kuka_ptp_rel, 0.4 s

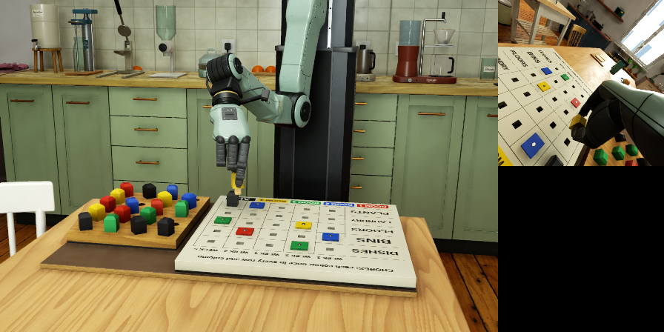R joints 20 8 111 24 -88 -35, 581 -77 122, 3 1 -100, 94 35 3, 9, tips 19 36 148, 21 75 150, 8 54 76, -13 51 67. Torso joints 648. Camera 1775 248 463, -94 -23 -25, -24 97 1

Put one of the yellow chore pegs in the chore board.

PTP_REL {A1 -10.92, A2 -11.80, A3 12.90, A4 -12.92, A5 5.01, A6 19.20}
GRIP(0.0)
